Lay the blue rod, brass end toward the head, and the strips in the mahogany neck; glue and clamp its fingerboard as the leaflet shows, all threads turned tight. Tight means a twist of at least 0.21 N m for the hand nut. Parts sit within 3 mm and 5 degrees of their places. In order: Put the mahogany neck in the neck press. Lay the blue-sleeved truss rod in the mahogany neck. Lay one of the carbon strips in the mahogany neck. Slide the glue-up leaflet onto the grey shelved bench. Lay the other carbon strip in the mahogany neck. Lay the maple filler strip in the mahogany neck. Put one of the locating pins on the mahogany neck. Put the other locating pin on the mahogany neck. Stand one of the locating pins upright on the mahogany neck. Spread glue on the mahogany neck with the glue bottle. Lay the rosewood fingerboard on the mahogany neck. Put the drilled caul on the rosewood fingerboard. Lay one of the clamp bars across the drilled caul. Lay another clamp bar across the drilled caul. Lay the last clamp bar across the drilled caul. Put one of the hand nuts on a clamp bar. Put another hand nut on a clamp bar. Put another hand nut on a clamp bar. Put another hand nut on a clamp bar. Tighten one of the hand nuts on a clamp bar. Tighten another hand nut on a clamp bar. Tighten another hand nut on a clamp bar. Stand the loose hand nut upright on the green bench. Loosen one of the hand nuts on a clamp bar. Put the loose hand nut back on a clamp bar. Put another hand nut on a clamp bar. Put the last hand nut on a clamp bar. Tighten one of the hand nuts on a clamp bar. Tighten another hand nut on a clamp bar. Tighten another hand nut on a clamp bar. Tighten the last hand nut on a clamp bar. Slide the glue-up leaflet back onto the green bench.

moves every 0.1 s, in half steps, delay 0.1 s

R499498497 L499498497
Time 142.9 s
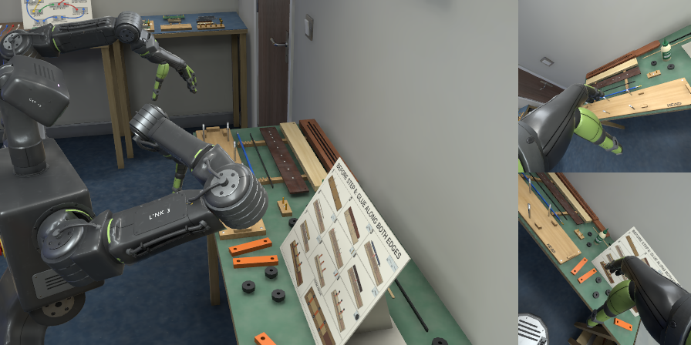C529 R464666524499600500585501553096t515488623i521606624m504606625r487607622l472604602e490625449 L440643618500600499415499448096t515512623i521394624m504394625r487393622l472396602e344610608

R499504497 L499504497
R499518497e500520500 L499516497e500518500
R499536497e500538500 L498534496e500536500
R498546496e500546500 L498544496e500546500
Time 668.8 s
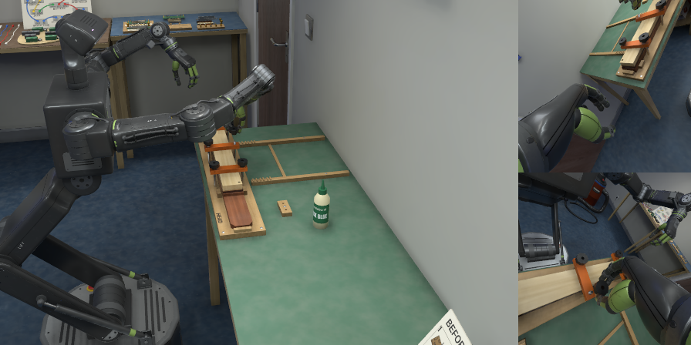C529 R478695675500600500420500560023t515529624i523568625m506566625r490543556l478542551e457660603 L425693774500600500408500540037t515479624i523427625m506427625r490460566l478461560e338677781

R498498496
hold
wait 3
R498500496500498500500
hold
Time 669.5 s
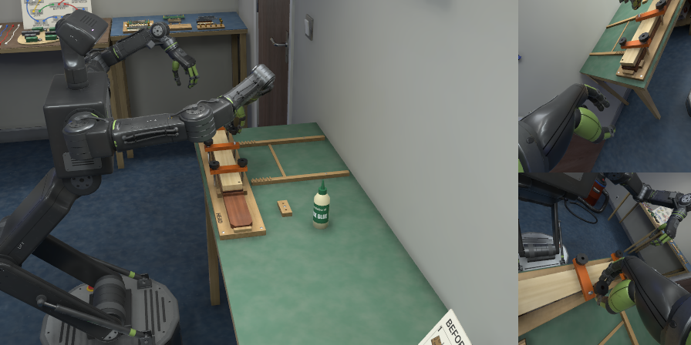C529 R478695674500600500420500560023t515529624i523568625m506566625r490543556l478542551e457660603 L425693774500600500408500540037t515479624i523427625m506427625r490460566l478461560e338677781

R498498496
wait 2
R499508494
R500518493
R499522494
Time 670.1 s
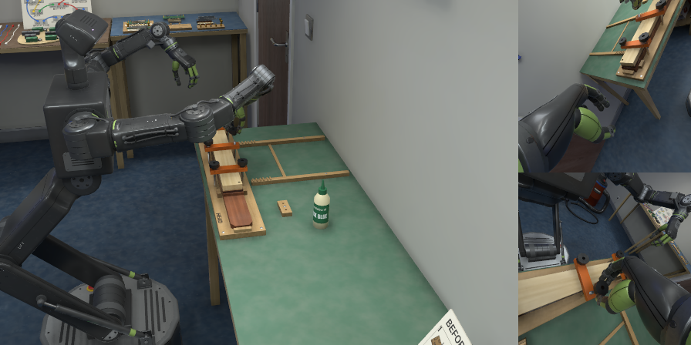C529 R478696674500600500419500559023t515529624i523568625m506566625r490543556l478542551e457660603 L425693774500600500408500540037t515479624i523427625m506427625r490460566l478461560e338677781

R498520496
R497514498
R498508499
R498506499
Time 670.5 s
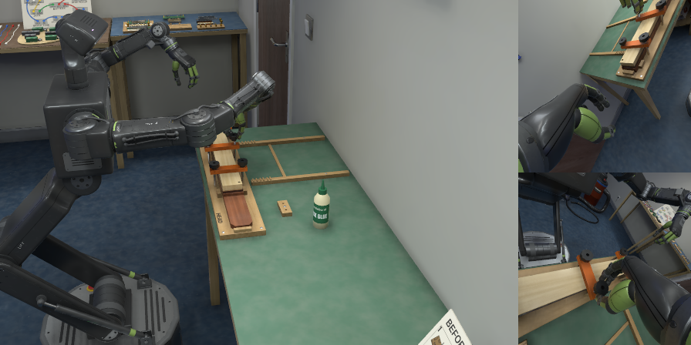C529 R478701674500600500419500559023t515529624i523568625m506566625r490543556l478542551e457663602 L425693774500600500408500540037t515479624i523427625m506427625r490460566l478461560e338677781

R497504501
R497502501
R499504502
R498506499
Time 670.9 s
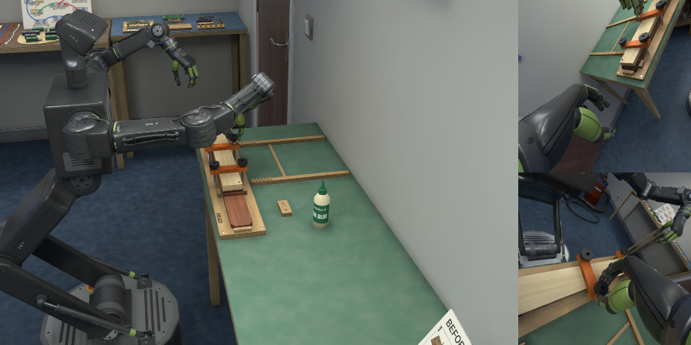C529 R477702674500600500419500559023t515529624i523568625m506566625r490543556l478542551e457664602 L425693774500600500408500540037t515479624i523427625m506427625r490460566l478461560e338677781

R499508497
hold
hold
R499502497
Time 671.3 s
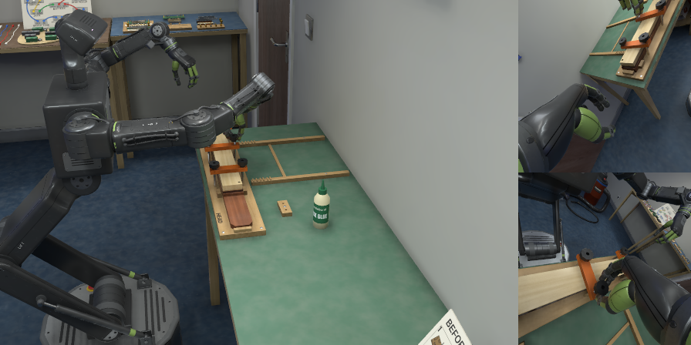C529 R478702674500600500419500559023t515529624i523568625m506566625r490543556l478542551e457664602 L425693774500600500408500540037t515479624i523427625m506427625r490460566l478461560e338677781

R499496497
R499494497
R498492496
R498492496500500500500
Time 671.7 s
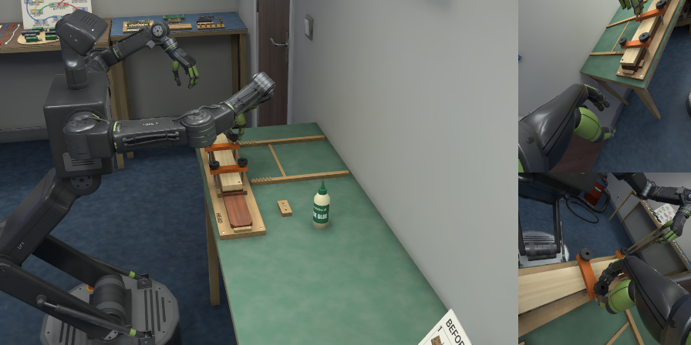C529 R478702674500600500419500559023t515529624i523568625m506566625r490543556l478542551e457664602 L426693774500600500408500540037t515479624i523427625m506427625r490460566l478461560e338677781

hold
hold
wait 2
R498500496497500501500
R498502496496500500500
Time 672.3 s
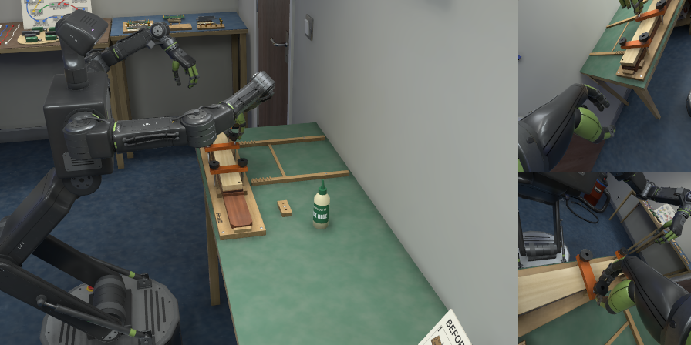C529 R478701674500600500419500559023t515529624i523568625m506566625r490543556l478542551e457663602 L425693774500600500408500540037t515479624i523427625m506427625r490460566l478461560e338677781

R498502499
R497502501
R498502499
R499502494
